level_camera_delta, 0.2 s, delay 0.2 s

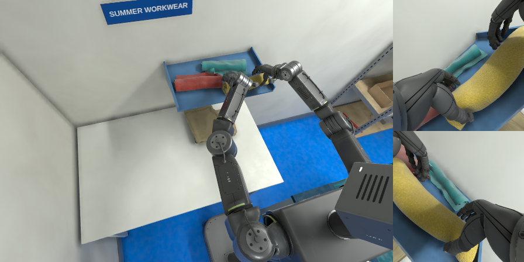R 365 797 737, -14 99 9, -46 -14 88, 62, tips 13 2 104, 18 76 105, 3 77 105, -10 77 102, -22 76 91. L 217 796 686, 3 99 14, 20 13 -97, 62, tips 13 -2 105, 18 -77 105, 3 -77 105, -11 -77 102, -23 -75 92. Base. Camera 1214, 5 88 47, 100 -6 0

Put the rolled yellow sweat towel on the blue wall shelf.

R496502507501500500499t500500500i500501500m500500500r500500500l499501500 L499502509502502500499t500500500m500500500r500500500l499497499 B500500500
